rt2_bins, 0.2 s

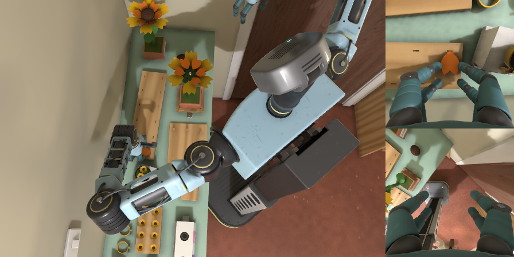R 397 -245 353, 1 0 -100, -1 -100 0, 74, tips 19 -45 131, 19 45 131, -19 45 131, -19 -45 131. L 322 343 45, -4 -4 -100, -70 72 0, 28, tips 19 22 131, 19 -22 131, -19 -23 131, -19 23 131. Base. Camera -39 364 1284, 23 -19 -95, -63 -78 0

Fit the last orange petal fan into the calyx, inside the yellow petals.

0 128 128 128 128 128 128 84 128 128 128 128 128 128 128 128 128 128 128 128 128 128 128 128 128 128 204 128 127 128 128 130 128 128 129 128 128 127 128 128 128 128
